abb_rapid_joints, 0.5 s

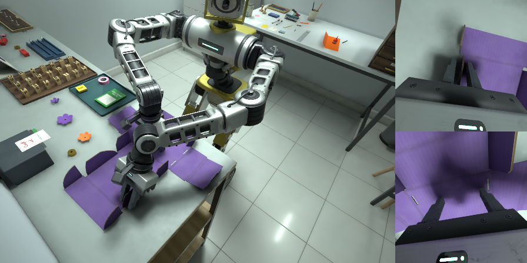R joints 98 4 -106 74 -78 78 -111, 472 30 14, 1 0 -100, -2 -100 0, 83. L joints 91 16 -100 52 -100 62 -141, 676 135 19, 44 -1 -90, -2 -100 0, 24. Torso joints 325. Base. Camera 820 420 618, -59 -36 -72, -59 80 9
T_ROB_R: MoveAbsJ [98.3,3.8,-105.5,73.7,-77.9,78.2,-111.4], vmax, fine, tool0;
T_ROB_R: g_MoveTo 83.3;
T_ROB_L: MoveAbsJ [90.7,16.0,-99.8,51.7,-99.6,62.0,-141.3], vmax, fine, tool0;
T_ROB_L: g_MoveTo 24.0;
Set_torso [325.2];
Set_base [0.0,0.0,0.0];

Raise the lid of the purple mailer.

T_ROB_R: MoveAbsJ [97.2,2.8,-106.6,72.7,-78.4,78.3,-112.0], vmax, fine, tool0;
T_ROB_R: g_MoveTo 84.2;
T_ROB_L: MoveAbsJ [90.3,15.6,-99.7,50.6,-99.4,61.7,-141.9], vmax, fine, tool0;
Set_torso [324.3];
Set_base [0.0,0.1,0.0];
